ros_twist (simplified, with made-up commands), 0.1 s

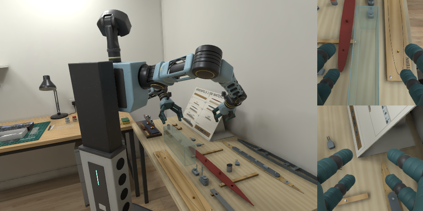R 340 -469 182, 55 40 -73, 58 -81 0, 40, tips 19 -28 131, 19 28 131, -19 28 131, -19 -28 131. L 205 -234 188, -49 -56 -67, -76 65 0, 81, tips 19 49 131, 19 -48 131, -19 -49 131, -19 48 131. Base. Camera -670 -658 537, 83 48 -27, 49 -87 -6

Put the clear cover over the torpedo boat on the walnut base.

right_twist: {linear: {x: -0.036, y: -0.183, z: 0.016}, angular: {x: 0.11, y: -0.23, z: -1.13}}
right_gripper: {position: 0.040}
right_thumb: {thumb_x: 0.000, thumb_y: 0.000, thumb_z: 0.000}
right_index: {index_x: 0.000, index_y: 0.000, index_z: 0.000}
right_middle: {middle_x: 0.000, middle_y: 0.000, middle_z: 0.000}
right_ring: {ring_x: 0.000, ring_y: 0.000, ring_z: 0.000}
left_twist: {linear: {x: 0.000, y: 0.000, z: 0.000}, angular: {x: 0.00, y: 0.00, z: 0.00}}
left_gripper: {position: 0.081}
left_thumb: {thumb_x: 0.000, thumb_y: 0.000, thumb_z: 0.000}
left_index: {index_x: 0.000, index_y: 0.000, index_z: 0.000}
left_middle: {middle_x: 0.000, middle_y: 0.000, middle_z: 0.000}
left_ring: {ring_x: 0.000, ring_y: 0.000, ring_z: 0.000}
cmd_vel: {linear: {x: 0.000, y: 0.000}, angular: {z: 0.00}}
